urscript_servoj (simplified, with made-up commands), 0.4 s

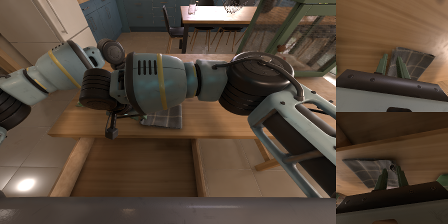R joints 127 -11 -94 83 76 -98 92, 477 109 840, 32 -19 -93, 0 98 -20, 25. L joints 117 31 -81 81 94 -80 -131, 606 123 833, 2 -31 -95, 0 -95 31, 25. Torso joints 305. Base. Head 0 52. Camera 220 0 1198, 62 0 -79, 0 -100 0
right: servoj([2.2146, -0.1909, -1.6442, 1.4561, 1.3185, -1.7099, 1.6016])
right: rq_move(197)
left: servoj([2.0415, 0.5480, -1.4089, 1.4218, 1.6449, -1.3992, -2.2894])
left: rq_move(196)
set_torso([0.305])
set_base([0.000, 0.000, 0.0000])
set_head([0.0015, 0.9068])

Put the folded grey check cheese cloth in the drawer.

right: servoj([2.2449, -0.1529, -1.5767, 1.4971, 1.3350, -1.6464, 1.6307])
right: rq_move(157)
left: servoj([2.1374, 0.5198, -1.4381, 1.3982, 1.6234, -1.5512, -2.2627])
left: rq_move(157)
